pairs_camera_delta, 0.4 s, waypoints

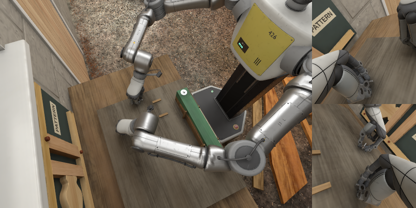R -94 -21 883, 1 43 90, -52 77 -36, 11, tips 16 34 134, 26 61 136, 7 63 136, -11 44 69. L -135 131 812, 1 43 90, 98 16 -9, 15, tips 15 -30 134, 26 -63 135, 7 -61 136, -11 -43 71. Base. Camera 835, -1 -43 -90

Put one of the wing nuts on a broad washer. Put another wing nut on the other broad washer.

R: position x=+5 y=-11 z=-23 rotation rx=+0.4 ry=-0.2 rz=+0.5 grip=-11 thumb thumb_x=+2 thumb_y=+17 thumb_z=-6 index index_x=-2 index_y=-10 index_z=-4 middle middle_x=-1 middle_y=-10 middle_z=-5 ring ring_x=+0 ring_y=+0 ring_z=-5 | L: position x=+10 y=-4 z=-20 grip=-15 thumb thumb_x=+1 thumb_y=-12 thumb_z=-2 index index_x=-1 index_y=+8 index_z=-1 middle middle_x=+0 middle_y=+3 middle_z=-2 ring ring_x=+0 ring_y=+0 ring_z=-4 | base forward=+0 left=+0 turn_left=+0.0
